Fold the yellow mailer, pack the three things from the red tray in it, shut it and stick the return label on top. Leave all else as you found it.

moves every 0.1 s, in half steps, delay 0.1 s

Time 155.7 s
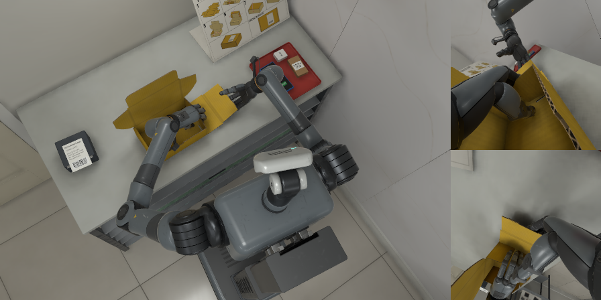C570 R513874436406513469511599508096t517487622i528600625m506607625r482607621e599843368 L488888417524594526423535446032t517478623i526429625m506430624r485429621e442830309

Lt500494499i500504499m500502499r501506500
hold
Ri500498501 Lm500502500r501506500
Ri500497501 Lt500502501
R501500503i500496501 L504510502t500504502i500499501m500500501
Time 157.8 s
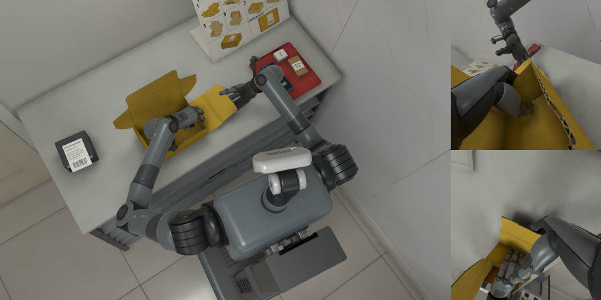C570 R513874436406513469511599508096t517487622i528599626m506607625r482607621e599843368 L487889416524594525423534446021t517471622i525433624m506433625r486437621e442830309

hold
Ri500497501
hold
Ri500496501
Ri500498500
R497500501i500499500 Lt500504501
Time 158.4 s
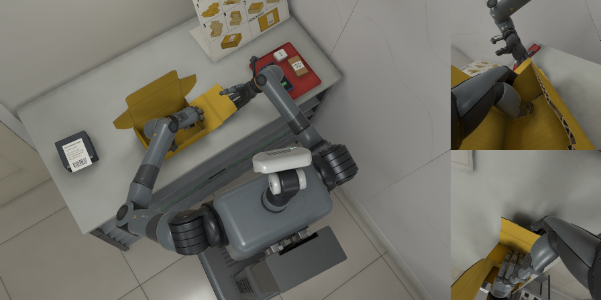C570 R513874436406513469511599508096t517487622i528596626m506607625r482607621e599843368 L487889416524594525423534446021t517471622i525433624m506433625r486438621e442830309

Ri500501500
Ri500501500
hold
Ri500498500
hold
Ri500499500
hold
Ri500499501
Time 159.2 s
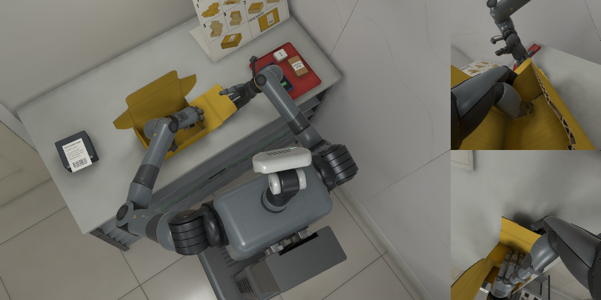C570 R513874436406513469511599508096t517487622i528598625m506607625r482607621e599843368 L487889416524594525423534446021t517470622i525433624m506433625r486438621e442830309

Ri500498501
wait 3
Ri500499500
hold
Ri500500499
Ri500499500
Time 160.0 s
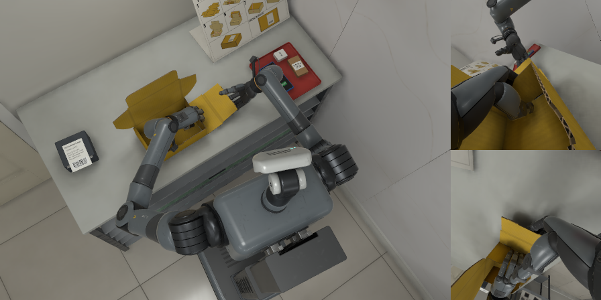C570 R513874436406513469511599508096t517487622i528598626m506607625r482607621e599843368 L487889416524594525423534446021t517471622i525433624m506433625r486438621e442830309

Ri500498501
Ri500497501
hold
Ri500499500
hold
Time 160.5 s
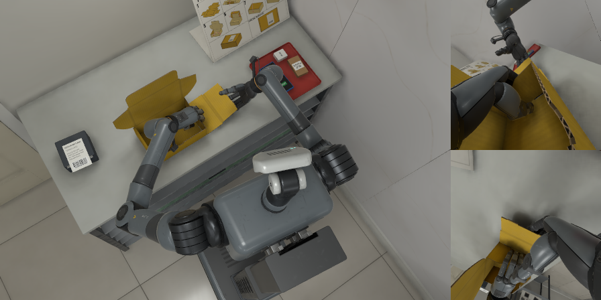C570 R513874436406513469511599508096t517487622i528597626m506607625r482607621e599843368 L487889416524594525423534446021t517471622i525433624m506433625r486438621e442830309

Ri500499500
hold
hold
Ri500498501
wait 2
Ri500500499
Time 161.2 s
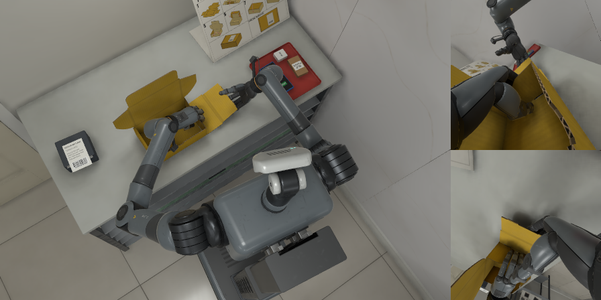C570 R513874436406513469511599508096t517487622i528598626m506607625r482607621e599843368 L487889416524594525423534446021t517471622i525433624m506433625r486438621e442830309

R496502500i500501499
R490502498499498502500i500502499 L498512499r500498500
R486500498 L497512496
R486500498500496500500i500499500 L495514496t500498500i500503499m500502499r500501500
R484502497 L494514495t501490498i499508498m500505499
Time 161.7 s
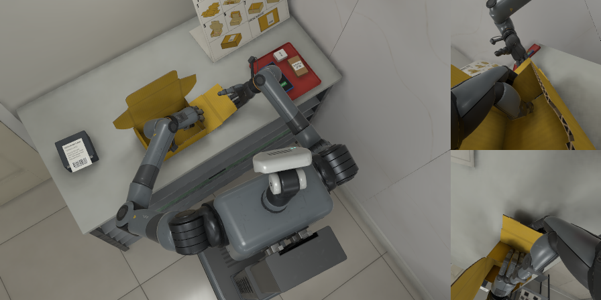C570 R511874435406513468511599508096t517487622i529601625m506607625r482607621e598843368 L486889416524594525423534446020t517469622i525433624m506433625r486436621e441830309

R484502497i500497501 L494514495t502481494i499513496m500507498
R484500497500498500500i500496501 L496512498t503480493i499513496m500507498r500505498
R485498495i499495502 L496508498t502483493i499511497m500506498r500506498
R482492496498498504500i499495501 L495506496t502485494m500505499
R478480496493498510500 Lt502487495i499508498m500504499
